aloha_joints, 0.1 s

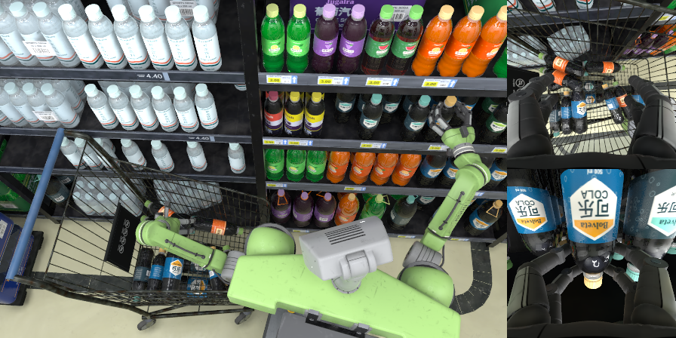R joints 17 6 60 70 67 -67 -103, 718 -232 1223, 93 37 1, -37 93 0, 59, tips 19 -35 146, 18 40 146, -18 26 147, -18 -21 147. L joints 88 -15 70 64 91 -146 79, 217 606 896, 49 4 -87, 8 -100 1, 111, tips 18 63 147, 18 -63 147, -18 -63 147, -18 64 147. Torso joints 644. Base. Camera -250 86 2432, 43 17 -88, 27 -96 -5
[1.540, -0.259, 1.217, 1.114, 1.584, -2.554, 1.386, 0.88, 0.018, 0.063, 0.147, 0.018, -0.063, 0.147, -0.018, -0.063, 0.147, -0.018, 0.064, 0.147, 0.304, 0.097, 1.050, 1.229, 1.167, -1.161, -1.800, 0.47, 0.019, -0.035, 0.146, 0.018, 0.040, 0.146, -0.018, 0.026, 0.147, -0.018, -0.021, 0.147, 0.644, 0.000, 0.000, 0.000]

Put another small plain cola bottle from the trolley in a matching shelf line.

[1.539, -0.170, 1.062, 1.147, 1.540, -2.521, 1.114, 0.76, 0.018, 0.057, 0.146, 0.018, -0.052, 0.146, -0.018, -0.053, 0.146, -0.018, 0.053, 0.146, 0.303, 0.096, 1.051, 1.230, 1.164, -1.161, -1.798, 0.48, 0.019, -0.036, 0.146, 0.018, 0.041, 0.146, -0.018, 0.026, 0.146, -0.018, -0.022, 0.146, 0.644, 0.000, 0.000, 0.000]
